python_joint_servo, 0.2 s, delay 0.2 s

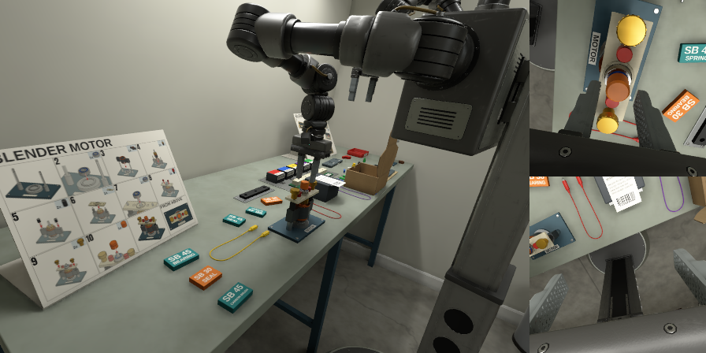R joints 142 12 -118 128 -46 31 -154, 375 -94 416, 0 0 -100, 0 -100 0, 110. L joints 94 24 -115 135 -70 -14 -61, 351 181 173, 0 0 -100, 98 18 0, 36. Torso joints 901. Base. Camera -152 878 447, 66 -68 -32, -68 -72 11
right.servo_j([2.474, 0.202, -2.064, 2.234, -0.806, 0.537, -2.692])
right.gripper.move(0.110)
left.servo_j([1.643, 0.413, -2.010, 2.365, -1.226, -0.239, -1.067])
left.gripper.move(0.036)
torso.move(0.901)
base.move(0.000, 0.000, 0.000)

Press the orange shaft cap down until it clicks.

left.servo_j([1.643, 0.414, -2.009, 2.363, -1.225, -0.238, -1.069])
left.gripper.move(0.002)
base.move(0.000, 0.000, -0.001)
